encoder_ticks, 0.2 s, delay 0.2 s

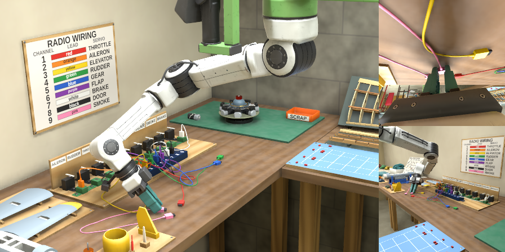R joints 5 75 -116 75 -77 89 34, 632 225 18, -46 -33 -82, 59 -81 0, 17. Torso joints 505. Base. Camera -406 1360 756, 59 -74 -31, -79 -61 -3
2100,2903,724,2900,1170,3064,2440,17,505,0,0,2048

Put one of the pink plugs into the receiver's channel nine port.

2104,2911,727,2912,1175,3068,2445,0,505,0,0,2048
